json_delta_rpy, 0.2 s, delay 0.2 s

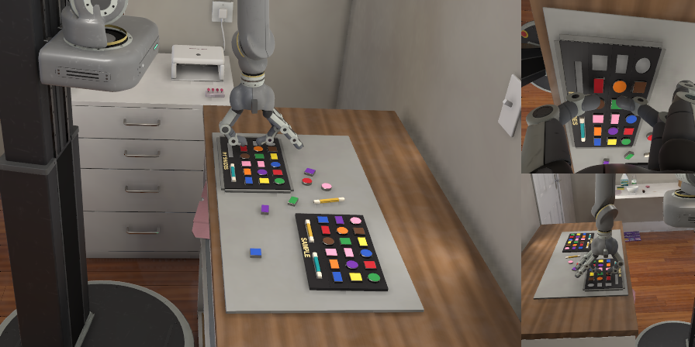R 405 161 41, 5 1 -100, 98 21 5, 25, tips 0 -25 158, 30 117 164, 0 23 160, -30 122 159. Base. Camera 517 -1406 899, -4 86 -52, 99 10 8

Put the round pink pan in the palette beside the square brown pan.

{"arm": {"position": {"x": 41.1, "y": -23.8, "z": 0.6}, "rotation": {"roll": -0.1, "pitch": 0.0, "yaw": 2.0}, "grip": 0.19, "index": {"index_x": 0.0, "index_y": 2.5, "index_z": -3.0}}}
